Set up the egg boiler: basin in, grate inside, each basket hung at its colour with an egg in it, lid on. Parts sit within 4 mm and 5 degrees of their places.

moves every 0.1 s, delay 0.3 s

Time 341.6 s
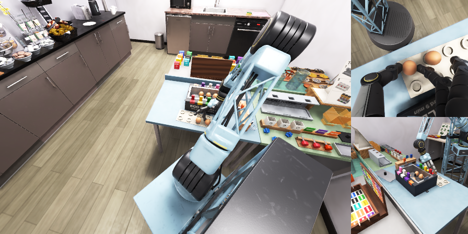C551 R562694400469590469425497566033t500471675i530604671m500528677r470606672e576539353

R500479500500501500500
R500464499500504500500
R501451499500507500500
R506440498500512500500
R515438497500515501500e486472462
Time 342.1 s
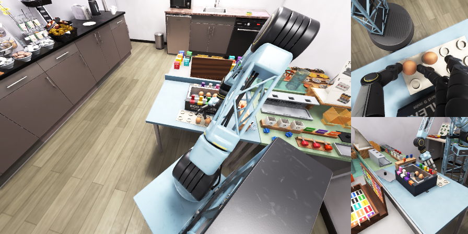C551 R562685400469590470426497567033t500471675i530595676m500528677r470605672e573534348

R535452494499518501500e498482467
R555470491499520501500
R567486490499520501500
R570495489500519501500
R570500489500518500500
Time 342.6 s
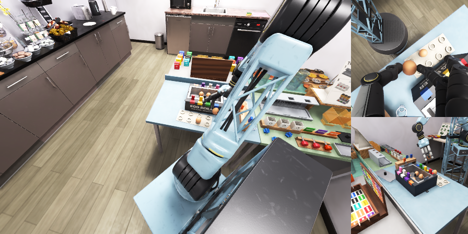C551 R579658397461590482452497587033t500471675i530595677m500528677r470606672e568522331

R570502489499518500500
R569501488499518500500
R569501488500518499500e523515500
R568500489500518499500e517515509
R567502490500518499500e515518516
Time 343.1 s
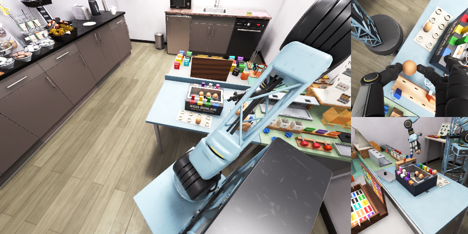C551 R617658392456589495484497599033t500471675i530595677m500528677r470606672e582528327

R565513490500519499500e521523516
R557525491500519499500e524527516
R536541494500516499500e520525517
R514551498500513499500e516522514
R502544500500508499500e512516508
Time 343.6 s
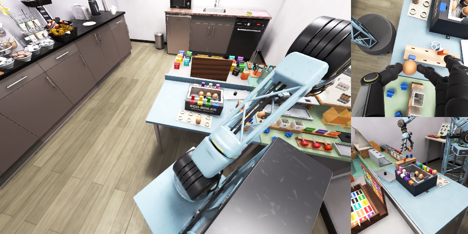C551 R648663388457590509516497599033t500471675i530595677m500528677r470606672e593539333

R499530499501504499500e508510504
R498515500
hold
hold
hold
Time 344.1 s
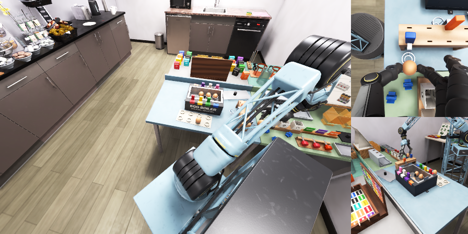C551 R652682387458590516529497596033t500471675i530595677m500528677r470606671e600547338

hold
R492504502
R484508504500500501500
R483514505
R487518503
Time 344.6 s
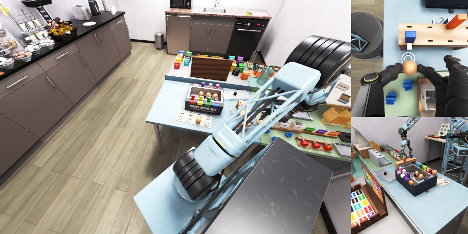C551 R650683388459590516529497596033t500471675i530595677m500528677r470606671e599547338

R493520501
R498517501
R500510500
hold
hold
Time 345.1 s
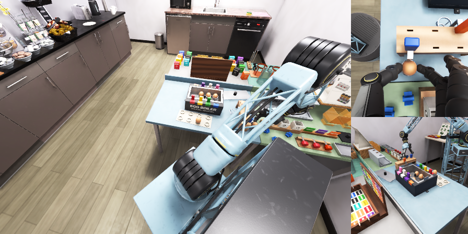C551 R645692389458589516529497596033t500471675i530595677m500528677r470606671e600549340

hold
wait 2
R501500500
R501501500
hold
hold
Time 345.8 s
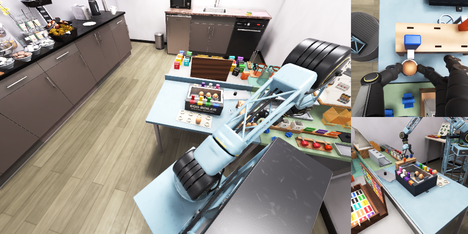C551 R645693389458589516529497596033t500471675i530595677m500528677r470606671e601550340

R500500500
R500501500
hold
hold
R500500499
R500501499
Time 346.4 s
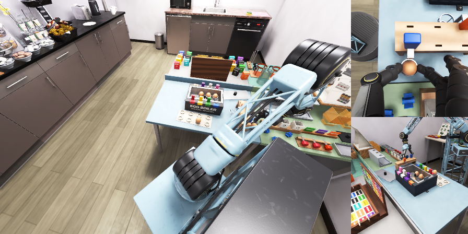C551 R646693389458589516529497596033t500471675i530595677m500528677r470606671e601550341

hold
R499501500
hold
R500501500
hold
R500501500
hold
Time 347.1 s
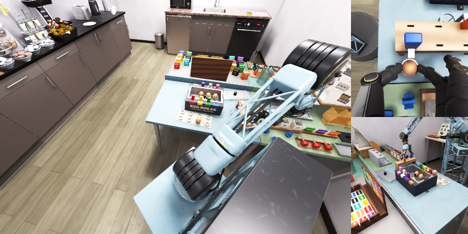C551 R645694389458589516529497596033t500471675i530595677m500528677r470606671e601551341

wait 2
R500501500500502500500
R500501499500505500500
R500501499500506500500
R499501499500505500500
R499501500500503500500
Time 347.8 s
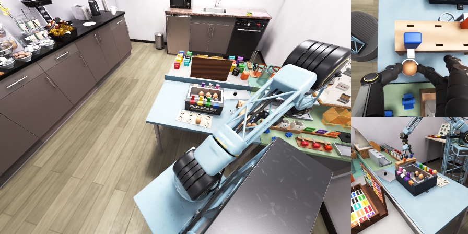C551 R646694389458589517532497595033t500471675i530595677m500528677r470606671e601550340

hold
hold
hold
hold
R500500499
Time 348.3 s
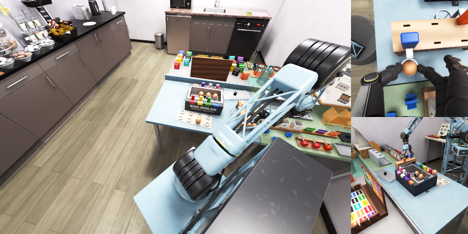C551 R646694389459589519537497593033t500471675i530595677m500528677r470606671e601550340

hold
Rt500506498m500491498
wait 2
Rt500503499m500495499r500501499
Rt500499500m500499500r500501500
Rm500500499
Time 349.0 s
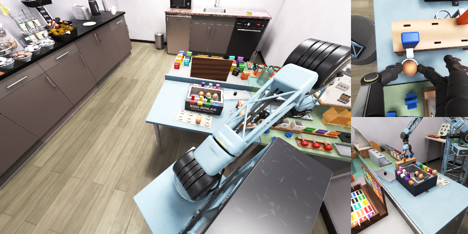C551 R646694389459589519537497593034t500471675i530595677m500528678r470606672e601550340

Rt500499500m500501500
Rt500499500
Rt500498500m500501500
R500496500t500498500
R500489500t500498500
R499479500500503499500
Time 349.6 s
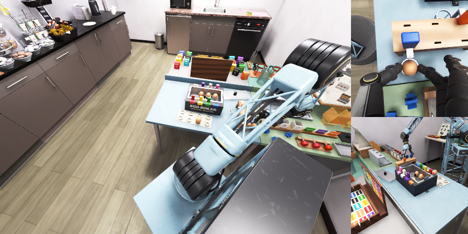C551 R646694389459589519537497593038t500469675i530595677m500530678r470607671e601550340

R499471500499508497500t500498500i500515492r500509494
R499462500498513494500i500517491m500501500r500513491
R497455500496519491500i500517490r500512491
R496454501494523489500i500514490r500507494
R494463503493524489500i500510492r500505496
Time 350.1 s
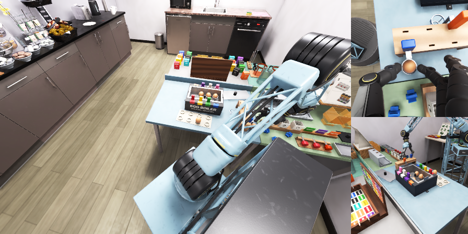C551 R645682389466591522547496588040t500467675i530606671m500531678r470614666e592540337

R493473505492525490500i500511491r500505496
R492483507491524491500
R491491507491522492500r500505495
R491497508491521493500e474495512
R491499508490520494500e478499515
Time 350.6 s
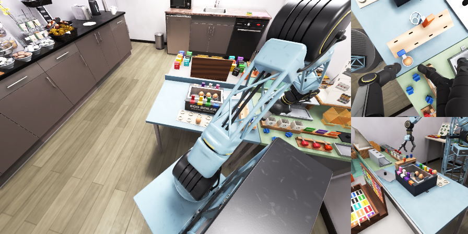C551 R644665390491598520577494563042t500466675i530622660m500531678r470621661e567524337

R492499508490519495500
R491501509489520495500
R491501509488522496500
R490501510487523497500e483515533
R491502510487523498500e494517527
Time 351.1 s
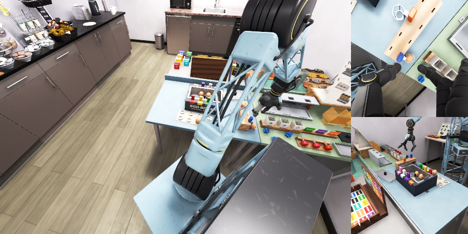C551 R640663393507600503595492530042t500466675i530624657m500531678r470624657e554524347

R493504509487523499500e504518524
R494506506489520500500e508518521
R496509504492514500500e506517519
R498508502495508500500
hold
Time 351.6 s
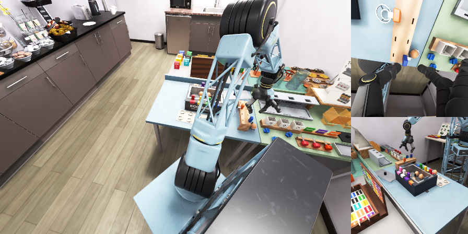C551 R635664398506597476599490487042t500466675i530624657m500531678r470624657e551533361

hold
hold
hold
R500499500500499501500
R500492499502494500500m500499500
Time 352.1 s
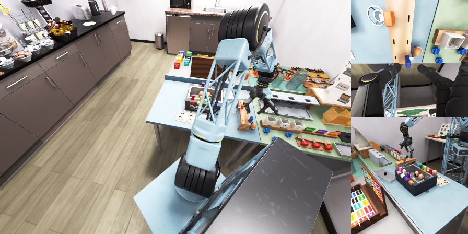C551 R634666398504596471597489480042t500466675i530624657m500531678r470624657e552536364

R502486498505488500500t500503500i500499501m500495499r500498502
R504484494508480500500t500500501i500500499m500499500r500501500
R508489490509474501500t500501500m500498500r500500501
R510494488510470502500i500501499m500501501r500501499
R511497488511470503500i500505496
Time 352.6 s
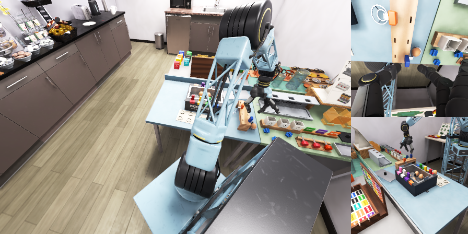C551 R635662398507597476599491492039t500467675i530624657m500529677r470624657e551530357

R511500489510472505500i500505496r500501499
R510502491509474505500r500502498
R509505492508475506500r500503497
R508512492507474506500r500504496
R508521493507474507500
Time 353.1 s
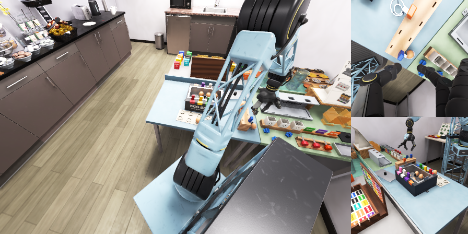C551 R641661392508600501588493547039t500468676i530625657m500530678r470622659e559522339

R506531495506474508500
R505543497505474509500
R504550499504475509500e552531498
R502542499503481507500
R501527499502488504500
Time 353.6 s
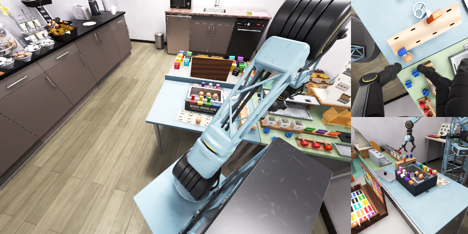C551 R644671390493599511560495580039t500468676i530624658m500530678r470622660e579529333

R499512500
R499503500501499500500
R499500499
hold
hold
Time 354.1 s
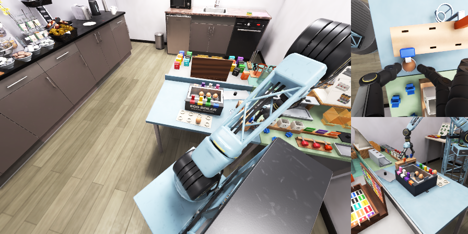C551 R644687390481598511538496592039t500468676i530624658m500530678r470622660e591537333

R500505500
R499510499501500500500
R499514499
R500512499
R500507500
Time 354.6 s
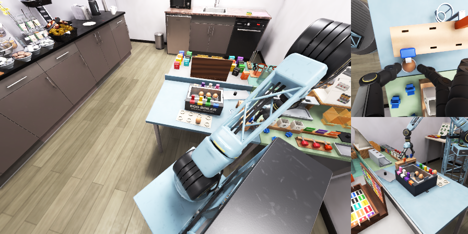C551 R644689389481597512538495592039t500468676i530624658m500530678r470622660e593538333

hold
hold
hold
hold
Rt500503500i500501499m500496500r500503497
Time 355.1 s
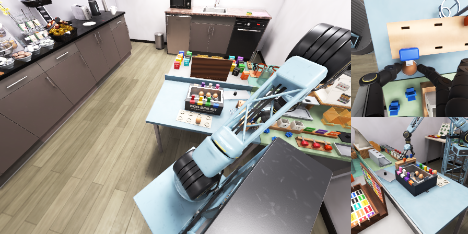C551 R644693389481597513538495592039t500468676i530624658m500530678r470622660e594540334

Rt500504500m500495500
Rm500495500
Rt500504501m500499500
Rt500501500m500495499r500503497
Rt500504499i500499501m500491497r500500499
Rt500506497i500494505m500486495r500496503
Ri500491507m500488496r500493505
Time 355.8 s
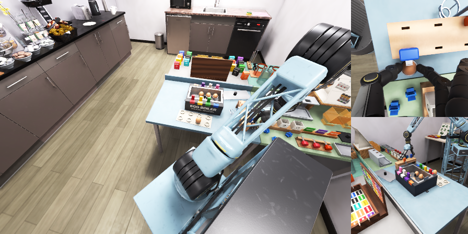C551 R644693389481597513538495592034t500471676i530623659m500527679r470621660e594540334

R500499500500500501500t500508498i500491507m500488497r500494504
R500498500500500502500i500492506r500496502
R501498499502500504500i500492505
R503499499503500508500t500508498i500492505r500502499e511509499
R504500498504500511500e513514503
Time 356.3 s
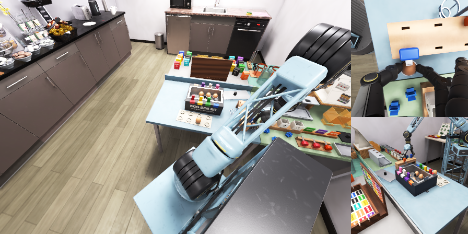C551 R644692389480597513538495592031t500471675i530614666m500525678r470608670e595540334

R504501499504500512500t500508498i500493504m500488497e515516504
R503501499503500510500e512514505
R501501499e504508507
R499502500501497501500i500496502m500488496e498505510
R500502500500493500500e498505511
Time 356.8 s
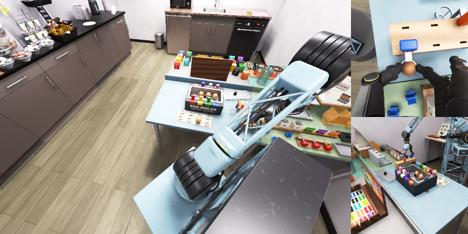C551 R645692389464591518539497592029t500472676i530602673m500524678r470608671e601546335

R500502501500492500500
R500502500i500497501
R500502498500504500500
R499502498500514500500
R500501498499516500500i500498501
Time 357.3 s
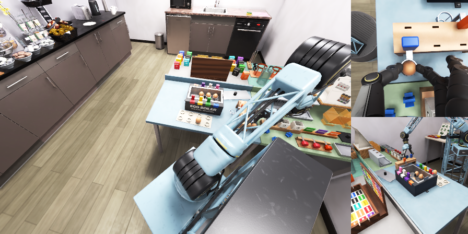C551 R645692389461591516531496595029t500472676i530598675m500525678r470608670e600548338

R500501498499509500500
R500502500500500500500
R500502500500493500500
R500501499500492500500
R500501500
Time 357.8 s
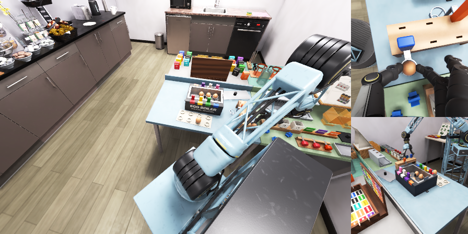C551 R645692389464591522545497589029t500472676i530595676m500525678r470608670e600546337

hold
hold
hold
hold
R500500500
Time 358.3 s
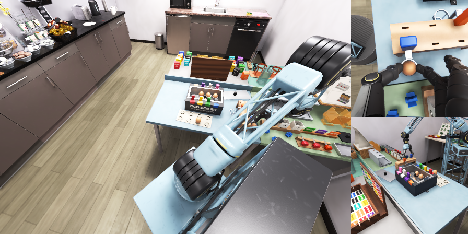C551 R645692389462590519539497592029t500472676i530595676m500525678r470608670e600547337

hold
hold
hold
R500500500
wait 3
Rt500505499m500491498
Rt500501500m500497500
Rt500499500m500501500
hold
Rt500499500
Rt500499500m500501500
Rt500496500m500503500
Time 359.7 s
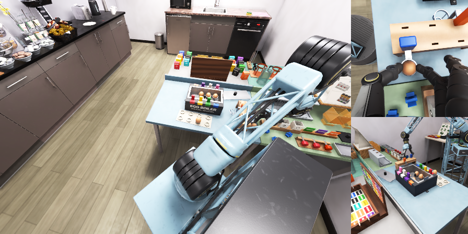C551 R645692389462591519539497592032t500471676i530595676m500526679r470608670e600547337

Rt500494500i500511494m500506500r500506496
Rt500495500i500517491r500511491
Rt500498500i500523486m500503500r500509493
hold
Ri500511491r500511491e503500495
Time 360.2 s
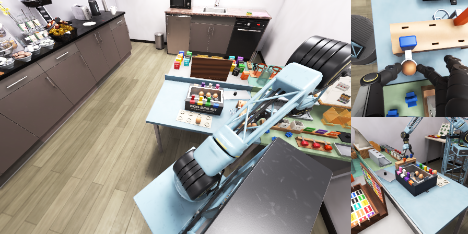C551 R645692389462591519539497592042t500466676i530603672m500531678r470611668e600547337

Ri500508493r500512490e505499490
Re506499489
Rr500505496e506500489
R500495500r500504496
R499487499i500501499r500503497e491492502
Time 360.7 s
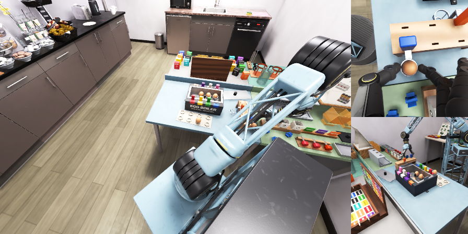C551 R645692389462591519539497592043t500466676i530622659m500532678r470620661e602547334

R498474499499504498500r500502498e476481509
R498464500498511494500e464470504
R498456500496519491500
R496453500494525489500
R494458503493526489500
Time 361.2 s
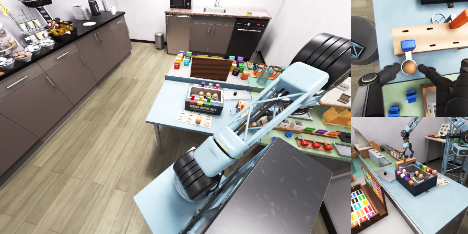C551 R645683389467592521546496589043t500466676i530624657m500532678r470625657e593540334

R493472505492524490500
R493485506492522492500
R492491507491521493500
R492495507491521493500
R491498508491521494500
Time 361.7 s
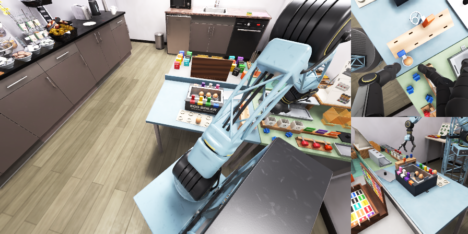C551 R643665390492598519577494564043t500466676i530625657m500532678r470625657e569524335

R491501508490520494500e477503524
R491501508489521495500
R491500508488522496500
R491501509487522497500
R491503510487524498500e493519530
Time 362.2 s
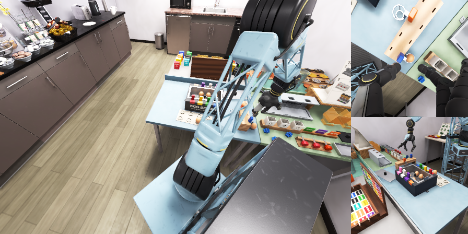C551 R639663393507600502595492530043t500466676i530625657m500532678r470625657e554524346

R492505509487525499500e505519523
R495508506489520500500e508519521
R496510504492513500500e506517520
R498507502496506500500
R500502500499502500500
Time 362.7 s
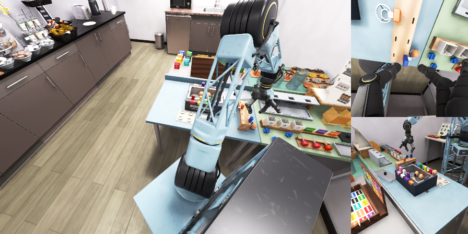C551 R635664397507597477599490488043t500466676i530625657m500532678r470625657e551533361

hold
hold
hold
R501495498502495501500t500501500m500497499
R503491497505488501500t500504499i500497503m500493498r500497503
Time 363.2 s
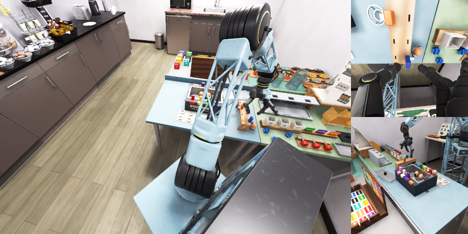C551 R634667398504596471597490480043t500466676i530625657m500532678r470625657e552535364

R507491493510481502500t500501500i500500501m500498500r500499500
R509495492512475503500t500504499i500498502m500495499r500498502
R511497491512474504500t500500501i500501499m500502501r500501499
R511498491512475506500r500504496
R511499492511476507500r500503497
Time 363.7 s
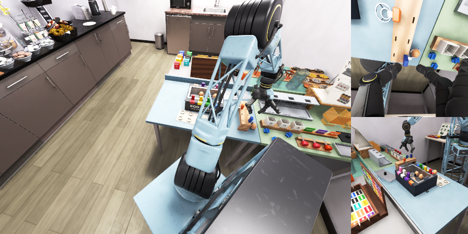C551 R637664396507599485600494506037t500468676i530624658m500528678r470622660e554528353

R511501492510476507500i500503497r500503497
R511502493509477508500m500501500
R511506493509476509500t500500499
R510515494508474511500
R508525495507472512500
